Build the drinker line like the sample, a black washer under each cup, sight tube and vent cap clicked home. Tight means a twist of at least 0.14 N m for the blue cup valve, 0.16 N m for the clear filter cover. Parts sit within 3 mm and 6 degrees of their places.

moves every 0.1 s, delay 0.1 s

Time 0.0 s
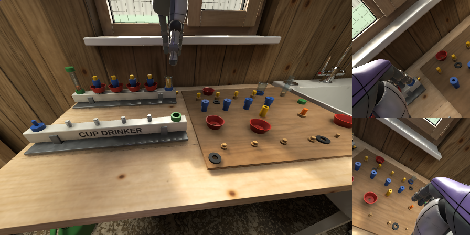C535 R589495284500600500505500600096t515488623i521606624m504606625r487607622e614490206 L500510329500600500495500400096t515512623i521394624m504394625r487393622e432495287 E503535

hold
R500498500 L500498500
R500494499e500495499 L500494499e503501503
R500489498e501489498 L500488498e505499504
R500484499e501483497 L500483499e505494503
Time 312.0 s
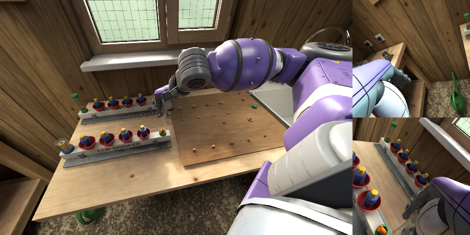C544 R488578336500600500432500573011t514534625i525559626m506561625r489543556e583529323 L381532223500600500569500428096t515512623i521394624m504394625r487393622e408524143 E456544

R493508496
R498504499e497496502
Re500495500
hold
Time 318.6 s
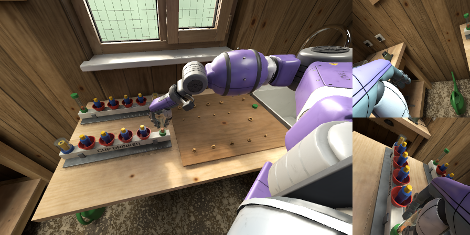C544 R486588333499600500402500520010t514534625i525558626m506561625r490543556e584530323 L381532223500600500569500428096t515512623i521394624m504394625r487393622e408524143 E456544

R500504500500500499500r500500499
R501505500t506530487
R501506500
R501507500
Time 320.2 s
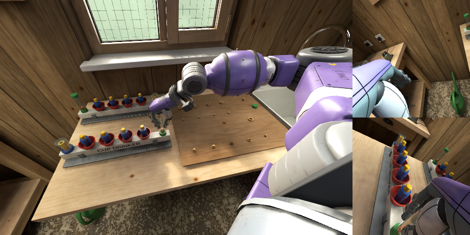C544 R486589333499600500402499521009t515535625i526556626m506560625r490543556e583531323 L381531223500600500569500428096t515512623i521394624m504394625r487393622e408524143 E456544

hold
R500500498
hold
R500499498i495484493m499484492
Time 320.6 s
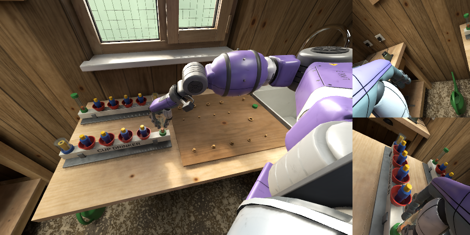C544 R486589333500600500402499521009t515535625i526557626m506561625r490543556e584531322 L381531223500600500569500428096t515512623i521394624m504394625r487393622e408524143 E456544

hold
R500498498
hold
R499497499
hold
R499496499
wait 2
R499490499t505529488i494486494m500486493
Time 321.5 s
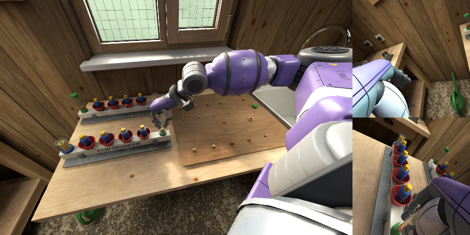C544 R486589333500600500402500521008t515535625i526556625m505561625r490543556e584530322 L381531223500600500569500428096t515512623i521394624m504394625r487393622e408524143 E456544

R500484498t504524490i495488494m501488494
R499481499t503521492i495488495m501489494
R500482500t503517494i497488496m501489495
R500487501t502514495i497488496m500489495
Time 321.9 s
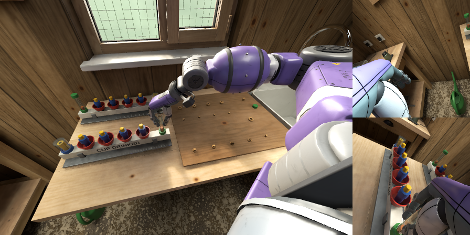C544 R486585332500600499402500520010t516536624i525559626m506563626r490543556e584530322 L381531223500600500569500428096t515512623i521394624m504394625r487393622e408524143 E456544

R501491501t501512496m500489495
R501488501t501511496i497488495m500489495
Ri497488495
Ri498492497
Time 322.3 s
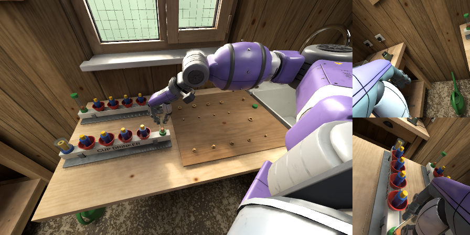C544 R486582333500600500402500520010t516534625i524557625m506563626r490543556e584530322 L381531223500600500569500428096t515512623i521394624m504394625r487393622e408524143 E456544

Ri498494498
Rt500514496
hold
Rt500513496
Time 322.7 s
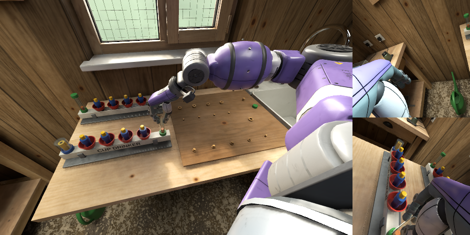C544 R486582333500600500402500520011t517534625i524557626m507563626r490543556e584529322 L381532223500600500569500428096t515512623i521394624m504394625r487393622e408524143 E456544

hold
Ri499494498
Rt499513496
hold
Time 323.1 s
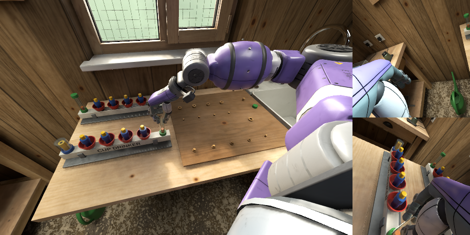C544 R486582333500600500402500520011t516534625i524557626m507563626r490543556e584529322 L381532223500600500569500428096t515512623i521394624m504394625r487393622e408524143 E456544

hold
hold
hold
hold
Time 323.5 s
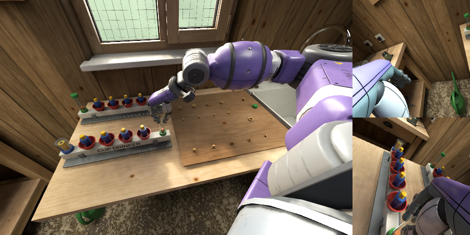C544 R486582333500600500402500520011t516534625i524557626m507563626r490543556e584529322 L381532223500600500569500428096t515512623i521394624m504394625r487393622e408524143 E456544

hold
R501497501499500501500
R503498503496500504500
R504499506493500506500
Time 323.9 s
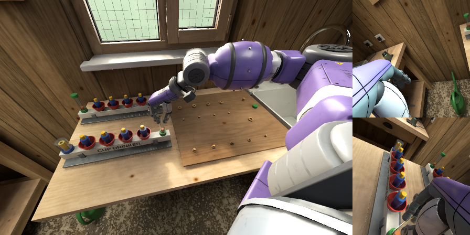C544 R486582333499600498402499520011t516534625i524557626m507563626r490543556e585530322 L381532223500600500569500428096t515512623i521394624m504394625r487393622e408524143 E456544

R505499508492500507500
R506501508492500507500
R506503507492501506500
R500495500501500499500t498510496m499489494
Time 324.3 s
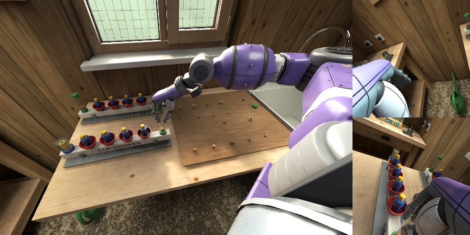C544 R487582335488598487402491520010t517535625i525559626m507563626r490543556e588530320 L381532223500600500569500428096t515512623i521394624m504394625r487393622e408524143 E456544

hold
R500496500
hold
hold
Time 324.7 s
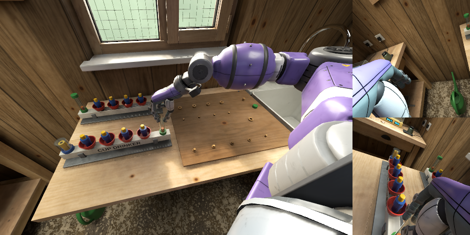C544 R486581334490599489402493520011t516534625i524557626m506562625r490543556e587530320 L381532223500600500569500428096t515512623i521394624m504394625r487393622e408524143 E456544

R502497501
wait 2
R502495501
R502494500501500499500
R500495498506501494500
R497496496511501491500
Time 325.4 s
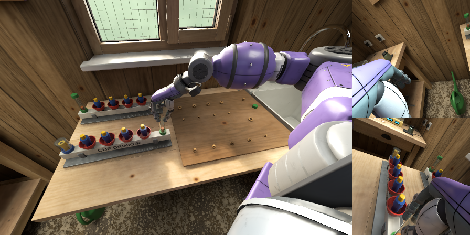C544 R486581334492599490402494520011t516535624i525558626m506562625r490543556e587530320 L381532223500600500569500428096t515512623i521394624m504394625r487393622e408524143 E456544

R498496497509501493500
hold
hold
R500497499
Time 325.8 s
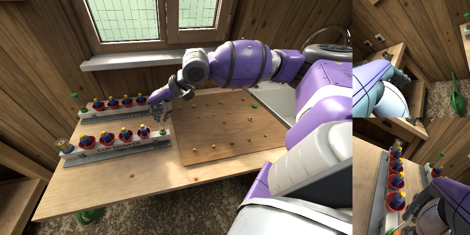C544 R486581334500600500402500521011t515534624i524557626m506562625r490543556e584530322 L381532223500600500569500428096t515512623i521394624m504394625r487393622e408524143 E456544

R498497500
R496497501
R500494499
Rt500514497i499497499m500492497
Rt501515496
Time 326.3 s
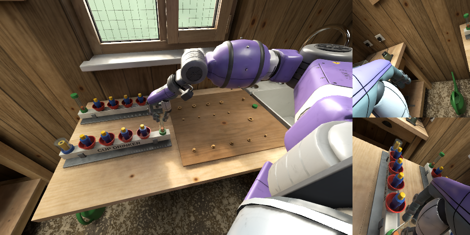C544 R485580334500600500402500521011t515532625i524556625m506561625r490543556e583529323 L381532223500600500569500428096t515512623i521394624m504394625r487393622e408524143 E456544

hold
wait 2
R500496500
R500495500
R497495501
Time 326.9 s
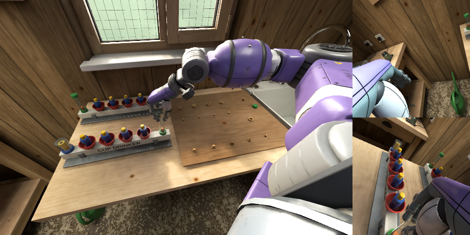C544 R486580334500600500402500521011t515533625i524557626m506562626r490543556e584529322 L381532223500600500569500428096t515512623i521394624m504394625r487393622e408524143 E456544

R495496502
R495497502
hold
hold
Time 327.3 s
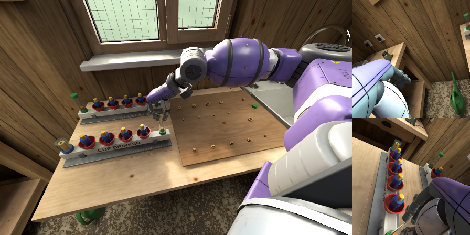C544 R484580334500600500402500521011t515530626i524555625m506559625r490543556e582529323 L381531223500600500569500428096t515512623i521394624m504394625r487393622e408524143 E456544

hold
R497497502
R496497503
R494497504
R493498504
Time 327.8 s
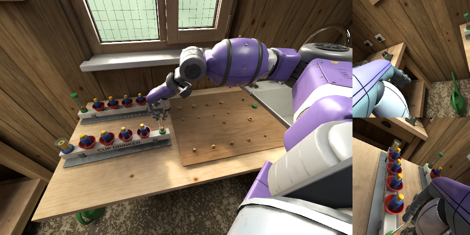C544 R484580335500600500402500521012t515529626i523554625m506558624r490543556e582529324 L381531223500600500569500428096t515512623i521394624m504394625r487393622e408524143 E456544

R494499504499500501500
R500495499500500500500i500501500m500497498
Ri500501500
hold
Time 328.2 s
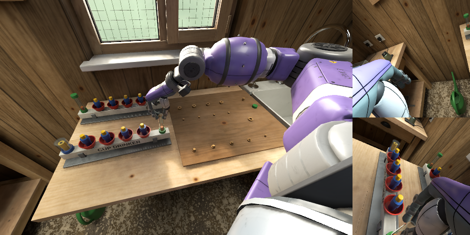C544 R484579336500600500402500521012t514529626i523555625m506559624r490543556e582529324 L381531223500600500569500428096t515512623i521394624m504394625r487393622e408524143 E456544

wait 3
R498496499
R498495499
R496497499
R494501498
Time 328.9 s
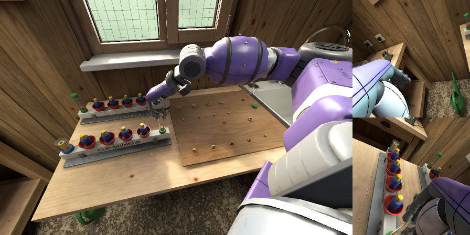C544 R484579336500600500402500521012t514530626i523555625m506559624r490543556e582529324 L381531223500600500569500428096t515512623i521394624m504394625r487393622e408524143 E456544

R494501498t502518495i499496499
R495500499
Rm500497499
Rt503520495
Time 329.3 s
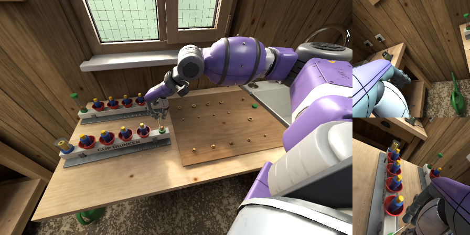C544 R483579336500600500402500521012t514528626i523552624m506557623r490543556e581529324 L381531223500600500569500428096t515512623i521394624m504394625r487393622e408524143 E456544

hold
R495500501
R493500503
R492500504
R499495500500500500500
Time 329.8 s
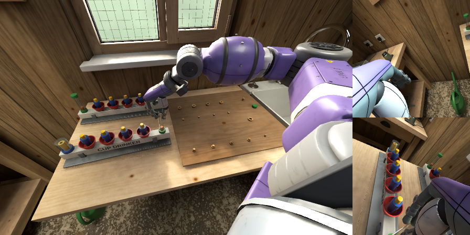C544 R482579336501600500402501521013t515525627i522551624m506555623r490543556e580529325 L381531223500600500569500428096t515512623i521394624m504394625r487393622e407524143 E456544

Rt501524494m500500501
Rm500499500
R498499500t499519495
Rm500498499
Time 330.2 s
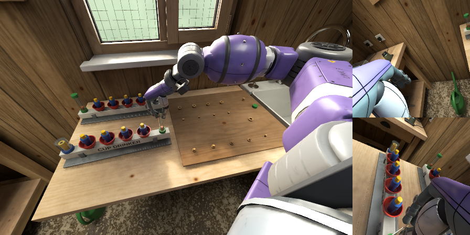C544 R483578336501600500402501521010t517528626i522551624m506556624r490543556e581529325 L381531223500600500569500428096t515512623i521394624m504394625r487393622e408524143 E456544

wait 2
R498498501
R497498501
R495504500m499497499
R494518499m500501500r500500501
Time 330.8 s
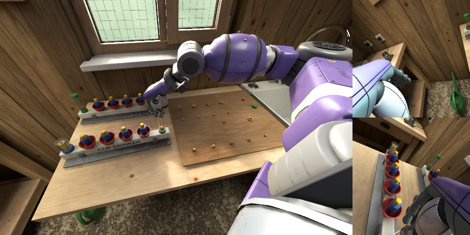C544 R482577336500600500402500521005t517533625i522551624m506554623r490543556e581529325 L381531223500600500569500428096t515512623i521394624m504394625r487393622e408524143 E456544

R495518500t500516496m500501501
R499501502500500500500t501518495i500499500m500501501
Rt502519495m500499500
hold
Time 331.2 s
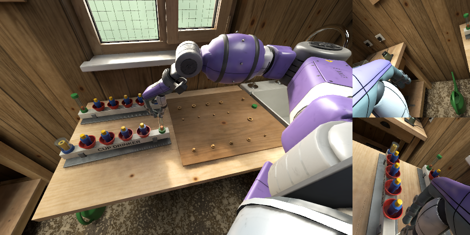C544 R482576335501600500402501521005t517532626i522551624m506555624r490543556e580529325 L381532223500600500569500428096t515512623i521394624m504394625r487393622e408524143 E456544

Rr500500499
hold
hold
R496503503
R495503505
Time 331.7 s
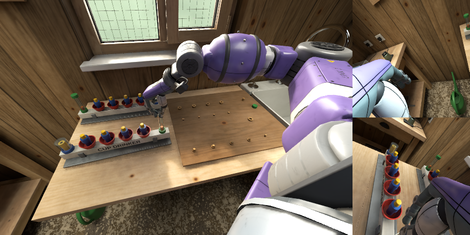C544 R482576336500600500402500521004t518533626i522550624m506554623r490543556e580529325 L381531223500600500569500428096t515512623i521394624m504394625r487393622e408524143 E456544

R499501501500500500500
R500502499
hold
hold
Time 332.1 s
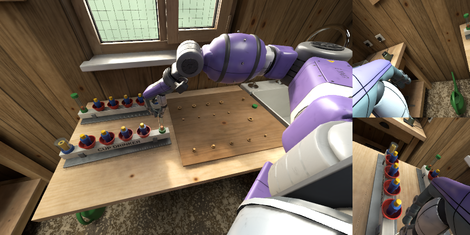C544 R482576335500600500402500522004t517533626i522550624m506554623r490543556e580529325 L381531223500600500569500428096t515512623i521394624m504394625r487393622e408524143 E456544

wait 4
R498501501
hold
R495508502500499500500
R492515503500498500500
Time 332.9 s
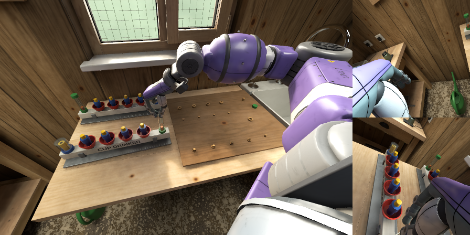C544 R482576335500600500402500522004t517533626i522550624m506554623r490543556e580529325 L381531223500600500569500428096t515512623i521394624m504394625r487393622e408524143 E456544

R493514504
Rt497511496i500498499m500499500
R501504501t497504498i500497499m500500501r499501499
Rt497500500i500499499m500502501r500500501
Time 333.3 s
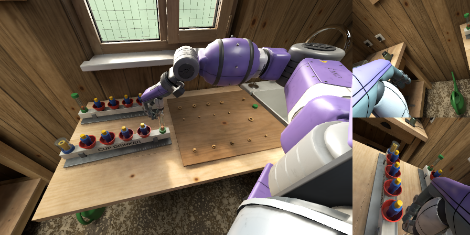C544 R480580336500600500402500520000t518543623i523553625m506554623r490543556e579530326 L381532223500600500569500428096t515512623i521394624m504394625r487393622e408524143 E456544

R501502500t497499502i500497500m500499502r500497511
R499497501i500496500m500498501
R498492501m500497501
R499484500t499502499i499498499m500499499r500500502
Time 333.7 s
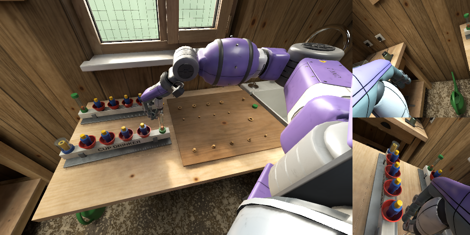C544 R479579336500600500402500520000t517543624i524554626m506553625r490540564e578530326 L381532223500600500569500428096t515512623i521394624m504394625r487393622e408524143 E456544

R500480500t500508497i499496498m500497498r500500499
R500486500t500507498i499497499m500498499r500500497
R500495500t500504499r500500497
Rm500499500r500500497
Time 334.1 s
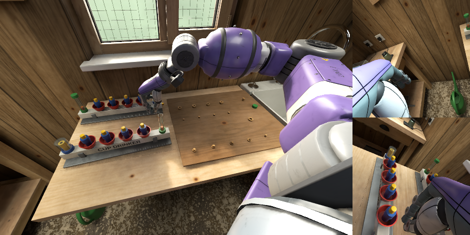C544 R479572336500600500402500520000t515544624i524552625m506552625r490540565e577529327 L381532223500600500569500428096t515512623i521394624m504394625r487393622e408524143 E456544

Ri499497499r500501498
R501500500r500501498
R506496502500501500500t500497500i500504500m500505500r500501500
R513493505500502500500t500484501i501515501m500515501r500499503
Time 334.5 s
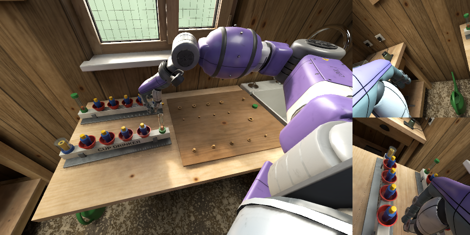C544 R479572336500600500402500520000t515543624i524552626m506552625r490541561e577528327 L381532223500600500569500428096t515512623i521394624m504394625r487393622e408524143 E456544

R524494510500505500500t500476500i502520500m500522500r500499505
R534497514500507500500t500478500i500519500m500518500
R542502517500509500500i499511499
R547506519500510500500
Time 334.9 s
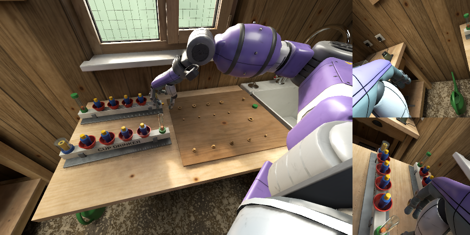C544 R491570341500600500404500528037t515521625i525572626m506573625r490540566e586528321 L381532223500600500569500428096t515512623i521394624m504394625r487393622e408524143 E456544

R549509520500510500500
R547510520500509500500e527503472
R549512521500510500500e523503471
R548512520500510500500e521504472
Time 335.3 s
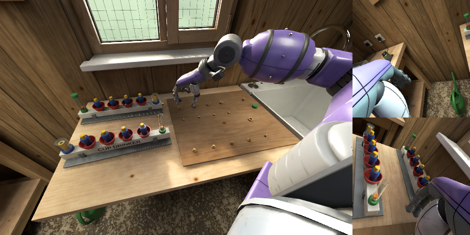C544 R512574350499600500409499542042t515518625i524575625m506575625r490540566e599529309 L381532223500600500569500428096t515512623i521394624m504394625r487393622e408524143 E456544

R549514519500510499500
R547514519500509500500
R547515519500510500500
R547515520500510499500
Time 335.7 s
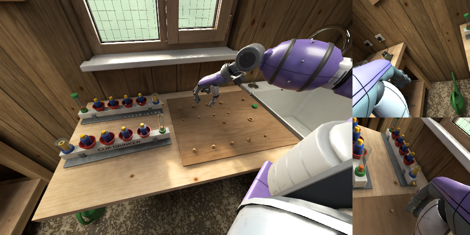C544 R532580358499600500416499555042t515518625i524575625m506575625r490540566e607530297 L381532223500600500569500428096t515512623i521394624m504394625r487393622e408524143 E456544

R547515520500509499500e506503487
R547515519500509500500e506505487
R547515519500510500500e504503491
R546515519500510499500e503502493
